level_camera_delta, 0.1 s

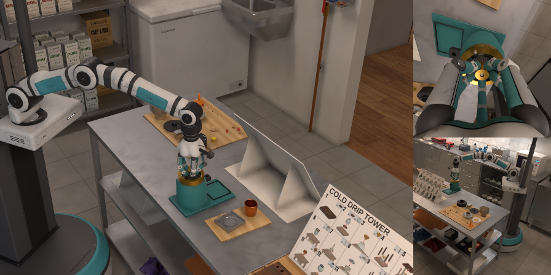R -47 1204 1636, 0 100 0, -99 0 11, 22, tips 0 -18 146, 18 -6 146, 11 16 147, -11 15 146, -18 -6 147. Base. Camera 2146, 1 54 84, 100 -1 0

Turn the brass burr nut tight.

R500499499500500499501t500499500i501500500m501501500r500501500l499500500 B500500500
